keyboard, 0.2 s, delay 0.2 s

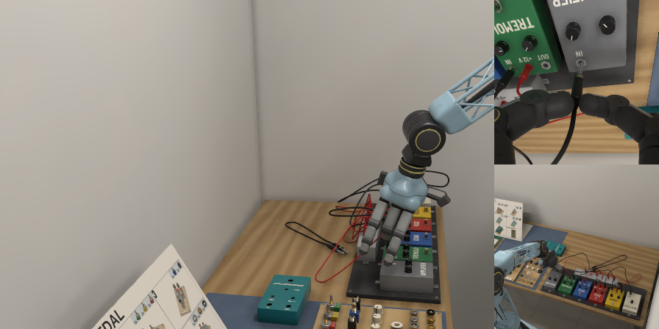R 315 592 1414, -22 96 20, -50 7 -86, 4, tips 0 -15 159, 30 95 176, 0 12 161, -30 95 176. Base. Camera 722, -1 27 96, 100 5 0

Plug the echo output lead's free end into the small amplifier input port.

> f4 s1 x4
